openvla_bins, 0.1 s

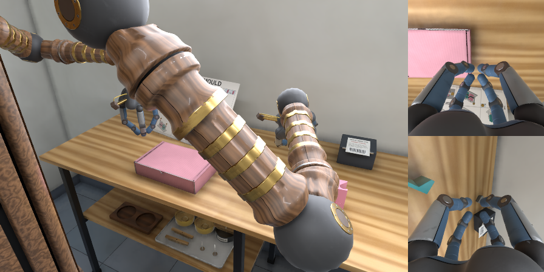R 326 7 1014, 33 33 89, 85 -51 -13, 34, tips 0 -27 179, 26 0 179, 0 27 179, -26 0 179. L -233 -24 1097, 5 87 49, -96 17 -21, 18, tips 0 19 179, 18 0 179, 0 -19 179, -19 0 179. Base. Camera 1425, -4 -88 -47

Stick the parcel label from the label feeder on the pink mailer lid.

148 133 122 136 131 122 44 128 128 128 128 128 128 128 128 128 128 128 128 128 128 128 128 128 128 23 128 128 128 128 128 128 128 128 128 128 128 128 128 128 128
